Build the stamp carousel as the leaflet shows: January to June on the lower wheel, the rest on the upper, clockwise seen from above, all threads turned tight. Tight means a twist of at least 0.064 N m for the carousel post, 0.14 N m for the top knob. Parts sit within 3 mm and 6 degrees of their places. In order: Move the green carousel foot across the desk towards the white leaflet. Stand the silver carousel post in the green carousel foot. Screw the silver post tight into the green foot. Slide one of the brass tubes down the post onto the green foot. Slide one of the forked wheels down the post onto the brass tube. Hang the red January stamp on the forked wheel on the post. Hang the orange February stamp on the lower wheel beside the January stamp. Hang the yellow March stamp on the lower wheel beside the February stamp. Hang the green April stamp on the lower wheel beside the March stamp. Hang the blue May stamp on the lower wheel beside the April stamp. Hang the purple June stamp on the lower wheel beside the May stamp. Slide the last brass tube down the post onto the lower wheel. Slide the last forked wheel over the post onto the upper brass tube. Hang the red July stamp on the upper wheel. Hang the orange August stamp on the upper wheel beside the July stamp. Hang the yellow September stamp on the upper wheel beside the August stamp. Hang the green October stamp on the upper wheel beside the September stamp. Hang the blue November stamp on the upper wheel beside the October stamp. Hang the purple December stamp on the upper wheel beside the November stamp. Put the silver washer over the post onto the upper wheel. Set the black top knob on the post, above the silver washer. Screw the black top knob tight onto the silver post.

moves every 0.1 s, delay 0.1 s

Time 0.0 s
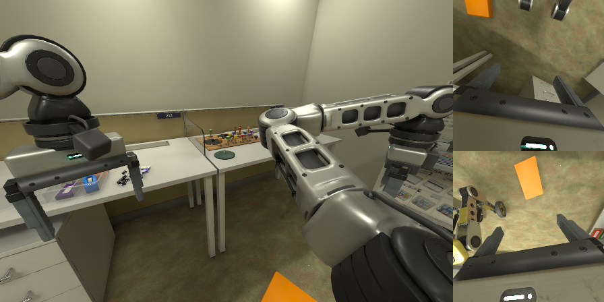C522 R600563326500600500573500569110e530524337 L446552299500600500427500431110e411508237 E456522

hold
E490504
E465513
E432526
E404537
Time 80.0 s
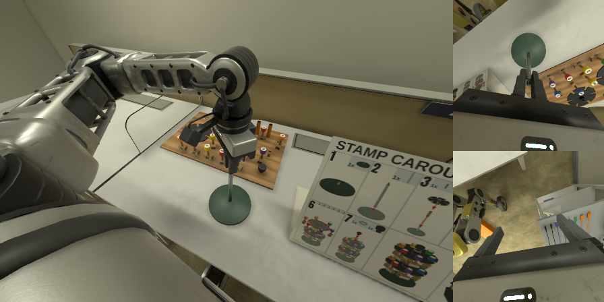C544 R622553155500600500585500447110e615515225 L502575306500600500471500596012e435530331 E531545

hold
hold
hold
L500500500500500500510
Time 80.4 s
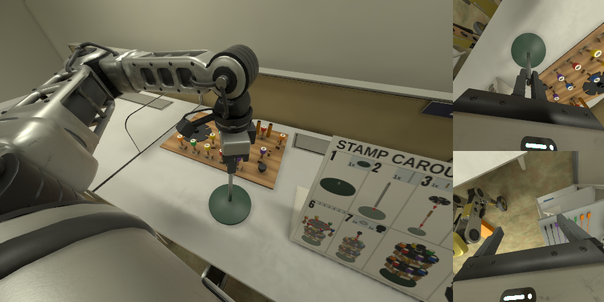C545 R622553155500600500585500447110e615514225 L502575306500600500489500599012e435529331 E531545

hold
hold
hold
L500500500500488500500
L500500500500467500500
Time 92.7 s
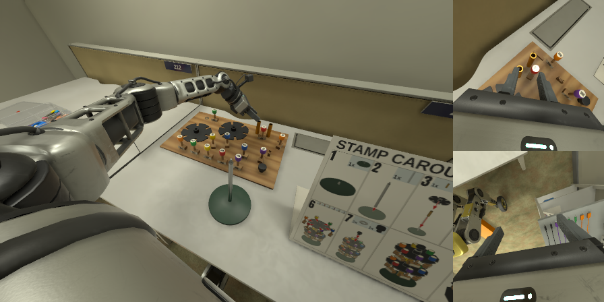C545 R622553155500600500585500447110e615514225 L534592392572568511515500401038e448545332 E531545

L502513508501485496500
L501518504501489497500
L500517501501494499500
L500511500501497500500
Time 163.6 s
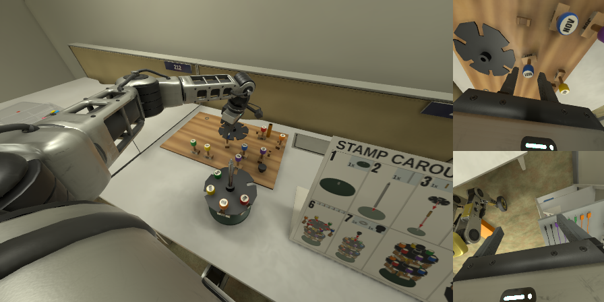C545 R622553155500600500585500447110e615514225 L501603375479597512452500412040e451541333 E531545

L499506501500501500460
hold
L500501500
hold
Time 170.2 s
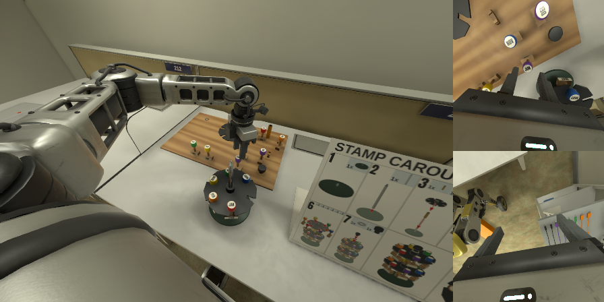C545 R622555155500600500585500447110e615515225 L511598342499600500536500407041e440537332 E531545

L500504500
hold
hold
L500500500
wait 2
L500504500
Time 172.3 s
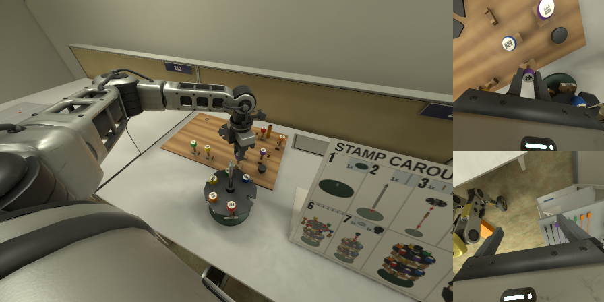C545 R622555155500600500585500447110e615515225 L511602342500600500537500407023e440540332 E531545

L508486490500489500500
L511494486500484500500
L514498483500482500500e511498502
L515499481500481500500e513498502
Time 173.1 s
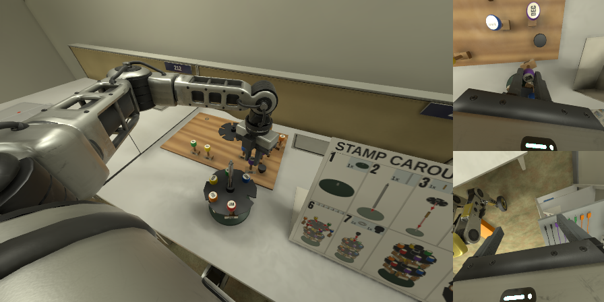C545 R622554155500600500585500447110e615515225 L522596329501600500575499434023e448537333 E531545

L515499480500481500500
L515499481500480500500
L514499480500480500500
L512499479500481500500
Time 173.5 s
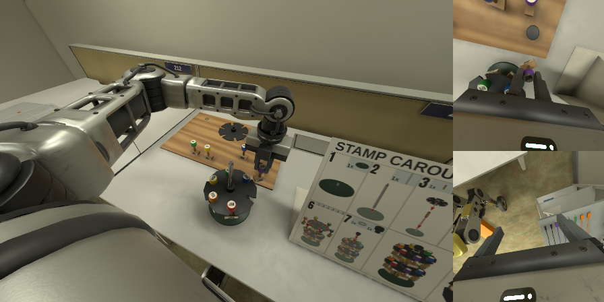C545 R622554155500600500585500447110e615515225 L528595320500600500591500459023e456537333 E531545

L508499478499481500500
L505500477499481500500
L503500476500481500500
L502500475500481500500
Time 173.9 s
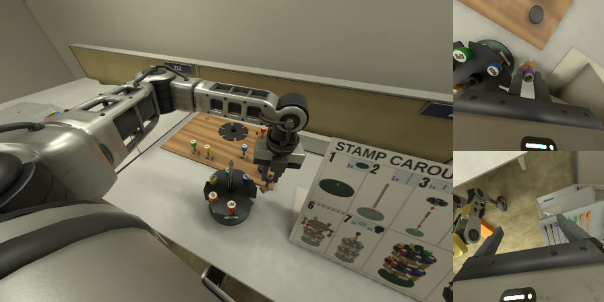C545 R622554155500600500585500447110e615515225 L531595311501600500599499487023e462538332 E531545

L500500475500481500500
L497500478499481500500
L491500482499481500500
L485500485500482500500
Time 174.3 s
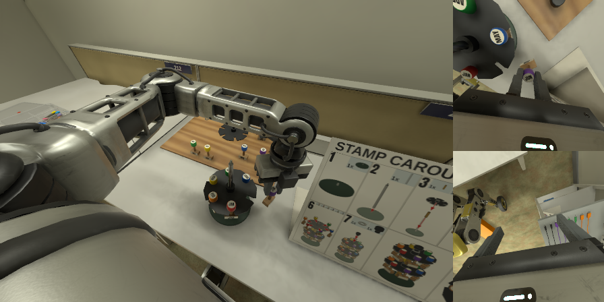C544 R622554155500600500585500447110e615515225 L530595301501600500599499515023e465539332 E531545

L482500489500485500500
L482500493500489501500
L486500496499494501500
L492500498
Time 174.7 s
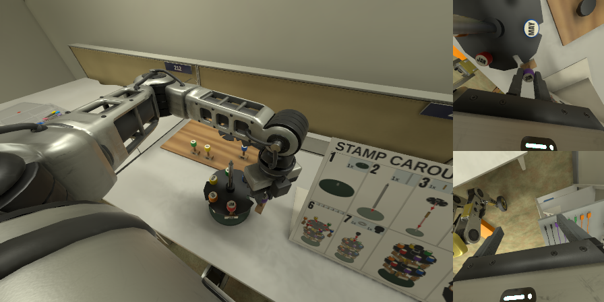C545 R622554155500600500585500447110e615515225 L523595296501600500594499534023e461540332 E531545

L497500499
L499500499500500500500
hold
hold
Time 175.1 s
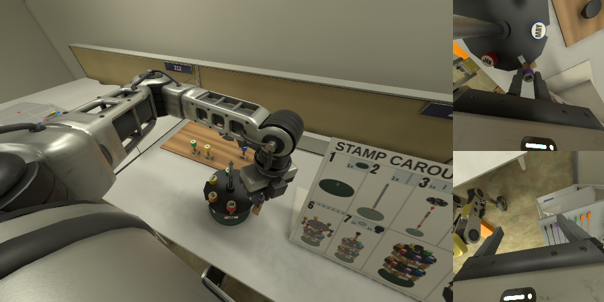C545 R622554155500600500585500447110e615515225 L522595296500600499594500535023e459540333 E531545

hold
L498501502501500500500
L496501503
L492501504
L489501506
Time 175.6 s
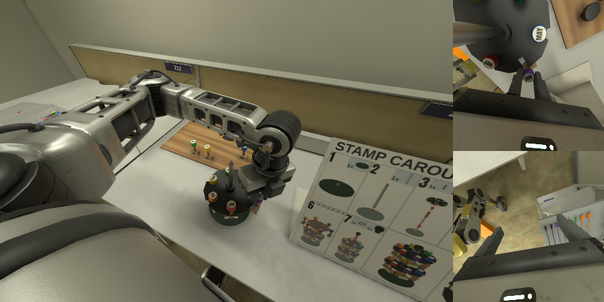C545 R622554155500600500585500447110e615515225 L520595297501600500594499535023e458540333 E531545

L488502507
L488502506500499500500
L491501504500497500500
L495500503500496500500
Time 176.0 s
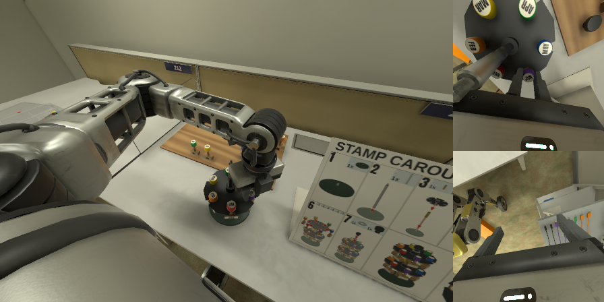C545 R622554155500600500585500447110e615515225 L515596299501600500593499536023e452540333 E531545

L499501502500496501500
L500501500501496501500
L500502500
L500502500
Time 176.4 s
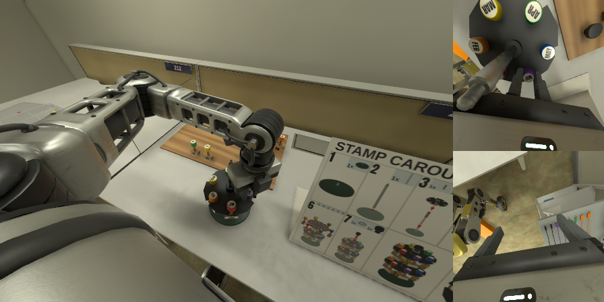C545 R622554155500600500585500447110e615515225 L515596300500600501591500542023e451540333 E531545

L500502500
L500501500500500499518
hold
hold
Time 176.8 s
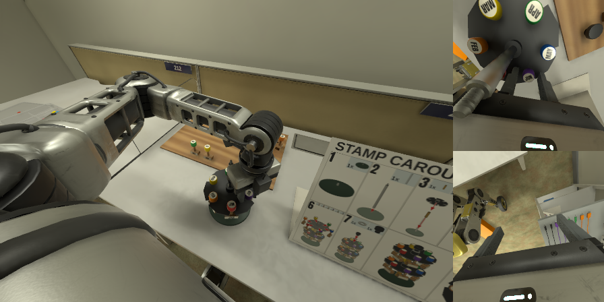C545 R622554155500600500585500447110e615515225 L515597300501600501591499542041e450541333 E531545

hold
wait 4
L500492500e500491501
L500483500500501501500e503488501
L501470502501503501500e504484501
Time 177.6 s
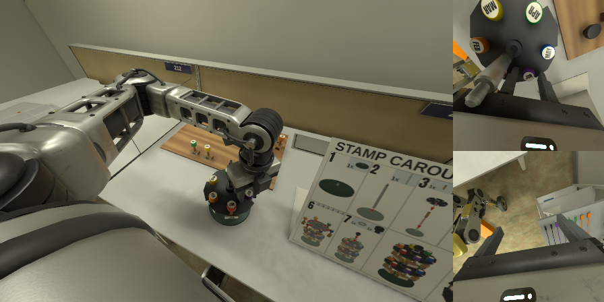C545 R622554155500600500585500447110e615515225 L515595300501600501591499542041e450540333 E531545

L502463506503506502500e505478502
L505470516505510502500
L509484527507514503500
L514497538508516503500
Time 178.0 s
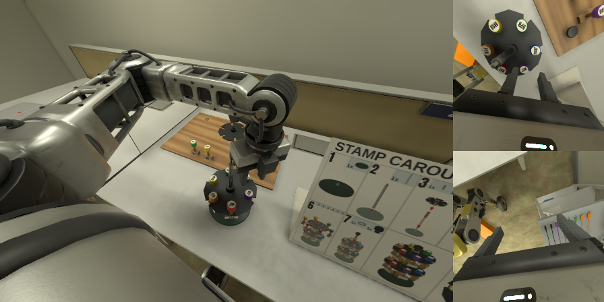C544 R622555155500600500585500447110e615515225 L516582305499600507595499531041e452532333 E531545

L517506547508516502500
L518510551508516501500
L518510552509517501497
L518510551510517500500
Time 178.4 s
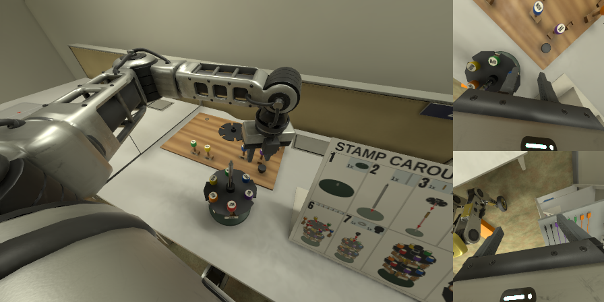C545 R622554155500600500585500447110e615515225 L524584325498598518600500507041e455531333 E531545

L519510551510516499500
L519510552509516498500
L519510552509517498500e504502500
L519510551510517498500e505502499
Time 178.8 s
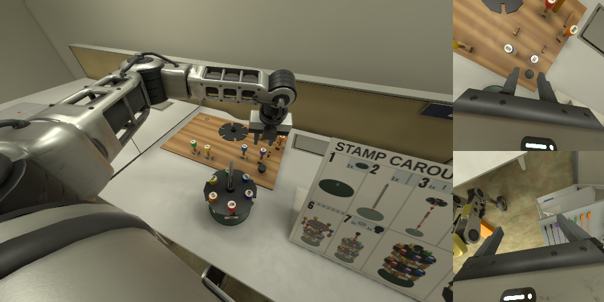C545 R622554155500600500585500447110e615515225 L533589350506595532598500479038e457533333 E531545

L520509551510517497500
L520510551509517496500
L519510551509516495500
L518509547508516495500
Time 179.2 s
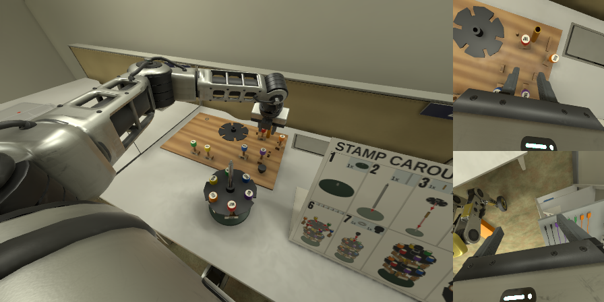C545 R622554155500600500585500447110e615515225 L540592369518590540591501458038e460535333 E531545

L517508543508516495500
L514511533507514495500
L511514523505510496500
L509514514503506497500
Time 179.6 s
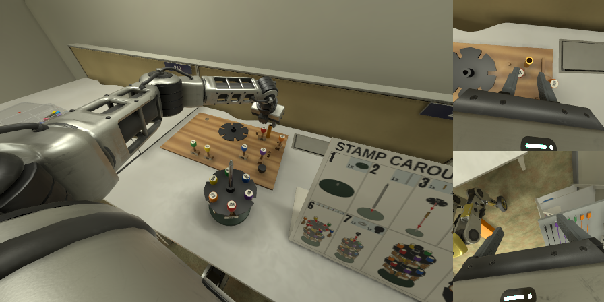C545 R622554155500600500585500447110e615515225 L547597385532584543580501440038e464539332 E531545

L507511507
L503506503
L501502501
hold
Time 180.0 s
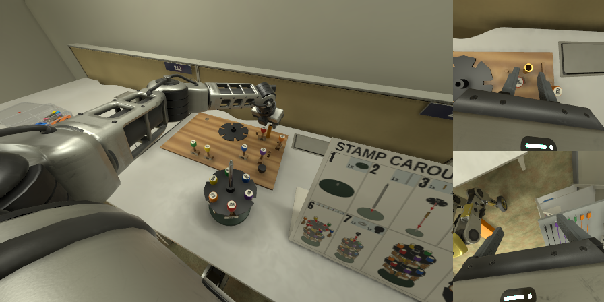C545 R622554155500600500585500447110e615515225 L549600388535583544578500437038e467543331 E531545

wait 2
L501503502
L503507504
L505512507
L506515509
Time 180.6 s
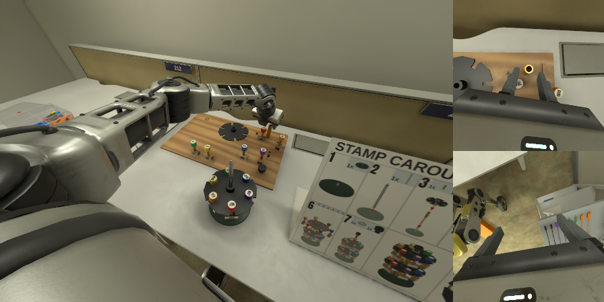C545 R622554155500600500585500447110e615515225 L550602389535583544578500437038e468544331 E531545

L506512508
L504507504
L501502502501501499500
L500500501501501499463
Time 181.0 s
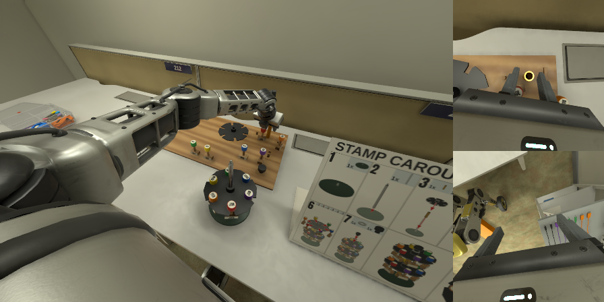C545 R622554155500600500585500447110e615515225 L552607392535583544578500437038e474547329 E531545

hold
hold
hold
L500493500
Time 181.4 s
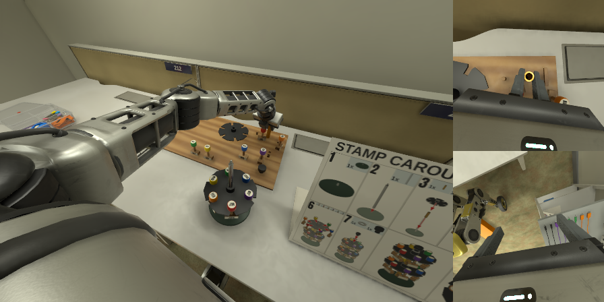C545 R622554155500600500585500447110e615515225 L552607392536582544577500437017e473547329 E531545

L500485500500501500500
L500470500500504500500
L499460498500508500500
L495456492500512500500
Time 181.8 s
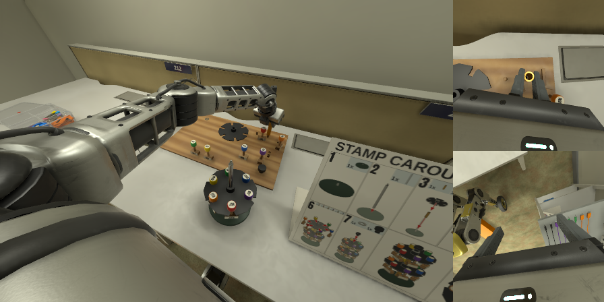C545 R622554155500600500585500447110e615515225 L552600392537582543576500435017e471544330 E531545

L491460483499516500500
L486468472500519500500
L481476463500520500500
L477480458499520500500e454491500
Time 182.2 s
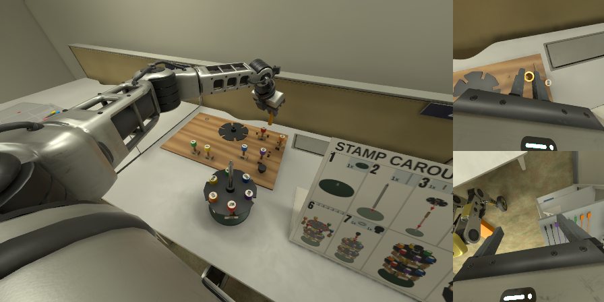C545 R622554155500600500585500447110e615515225 L548583385546582534559500419017e459537333 E531545

L476482456499520500500e456492497
L476483455499520500500e460494495
L476482455500520500500
L475482455500520501500
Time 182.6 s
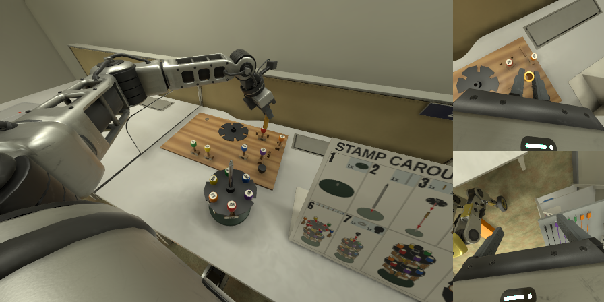C545 R622555155500600500585500447110e615515225 L538575367554582519533500406017e440534332 E531545

L475483455499520501500
L476483455499520500500
L476482455499520500500
L475482455499521500500
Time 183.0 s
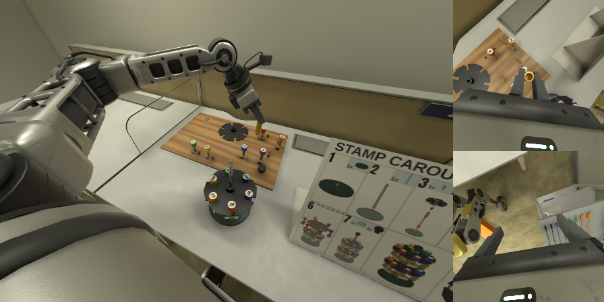C545 R622555155500600500585500447110e615515225 L527568348557582503505501400017e427532328 E531545

L475482455499521500500
L475482455500520500500
L476482455500520501500e483494490
L476482455499520501500e483493490
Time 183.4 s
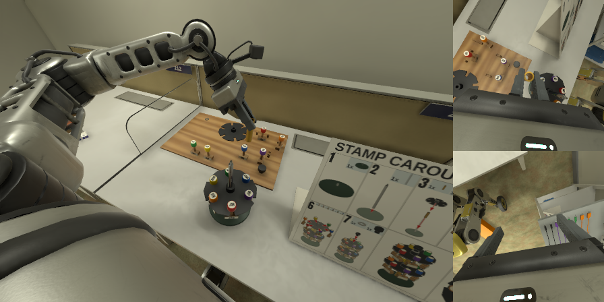C545 R622555155500600500585500447110e615515225 L516560328555582486475501403017e417531324 E531545

L476483457499520500500
L479485463499519500500
L483490470499517500500
L490499481499513500500
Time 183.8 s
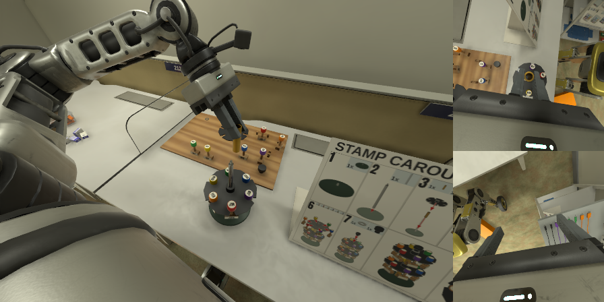C544 R622554155500600500585500447110e615515225 L506552311549582471448501414017e411529320 E531545

L495507491500509500500
L498507497
L500504500
hold
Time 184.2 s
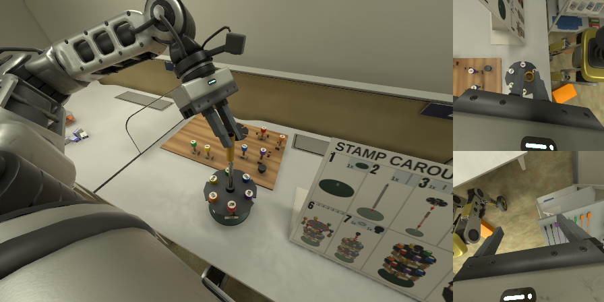C545 R622554155500600500585500447110e615515225 L503553305544582465437501423017e410529319 E531545

hold
L500500500
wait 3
L501501500
L501503499499500501500
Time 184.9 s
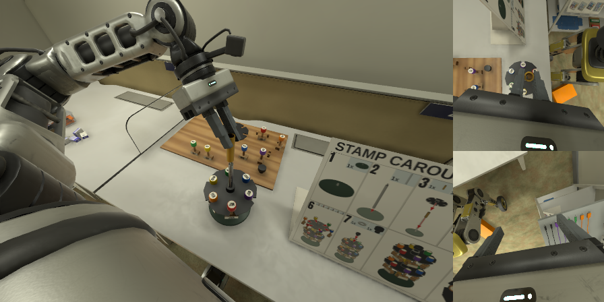C545 R622554155500600500585500447110e615515225 L503554305544582465437501422017e410530319 E531545

L501504499
L501505499
L500506500
L500506500
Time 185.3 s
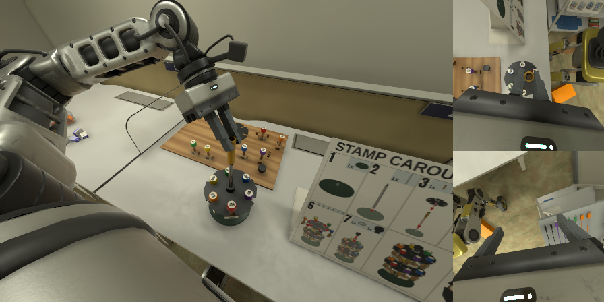C545 R622554155500600500585500447110e615515225 L503556305544582464437499422017e410530320 E531545

L500505500
L500505500
L500505500
hold
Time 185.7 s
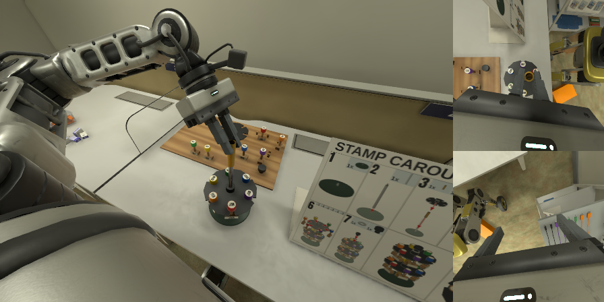C545 R622554155500600500585500447110e615515225 L504558305544582464437500422017e410531319 E531545

L500501500
hold
hold
L500504500
L500510500
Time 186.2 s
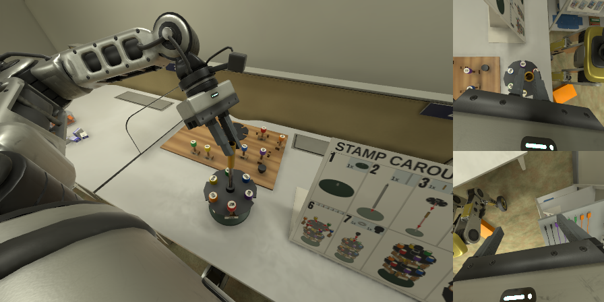C545 R622554155500600500585500447110e615515225 L504559305544582464437500422017e410531319 E531545

L500520500
L499528500
L499532500
L500533499
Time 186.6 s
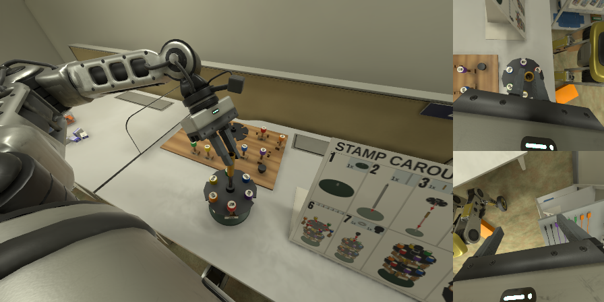C545 R622554155500600500585500447110e615515225 L503569305544582464437500422017e409533318 E531545

L500528499
L499521500
L499513500
L500507500
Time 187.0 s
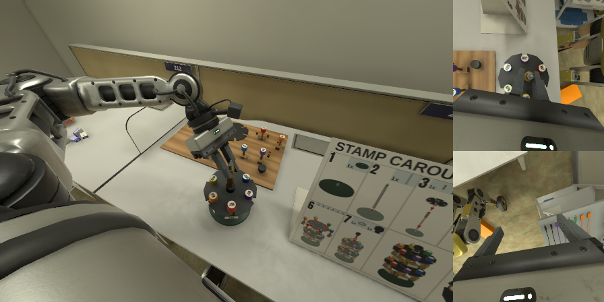C545 R622554155500600500585500447110e615515225 L503580305544582464437500422017e408537318 E531545

L500503500
L500501499499500500521
hold
L500500500500500500500
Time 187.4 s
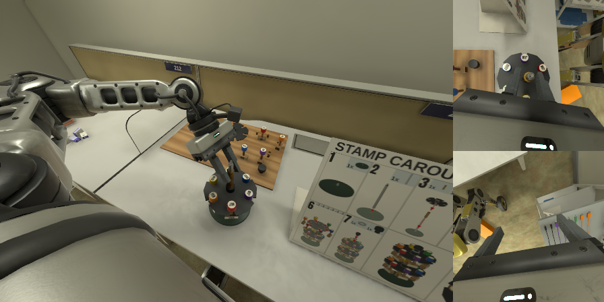C545 R622554155500600500585500447110e615515225 L504581305544582464437499422038e408537318 E531545

hold
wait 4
L497493502
L494485505
L491475510500497500500
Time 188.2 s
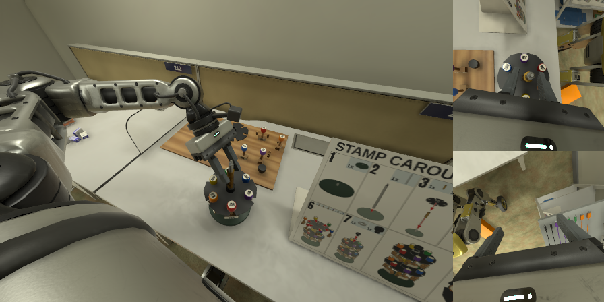C545 R622554155500600500585500447110e615515225 L503580305544582464437499422038e407537317 E531545

L489469515500494500500
L491477522500490500500
L495492529500487500500
L499507538500485501500
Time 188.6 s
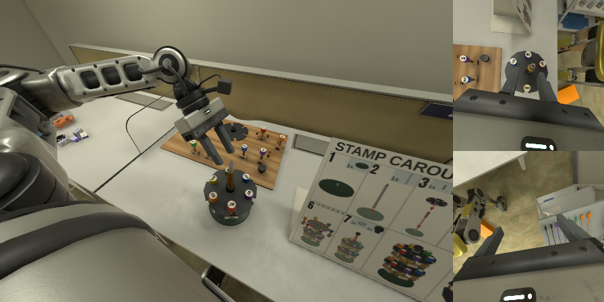C544 R622554155500600500585500447110e615515225 L499569312547582468444500417038e403534314 E531545

L502517544500483501503e501500502
L503522547500483500500e503501503
L503522548501483500506
L503522548500483500500
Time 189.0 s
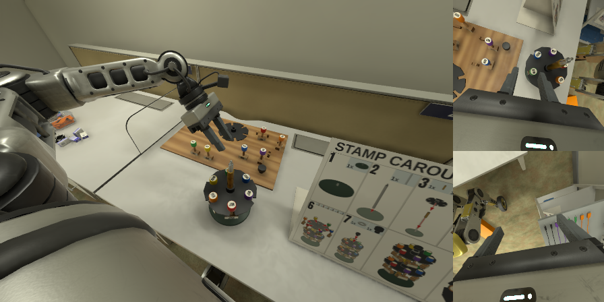C544 R622554155500600500585500447110e615515225 L500575330553582480465499406041e404534314 E531545

L503522548500483500500
L503523548501484500500
L503522548501484500500
L503522548501483500500
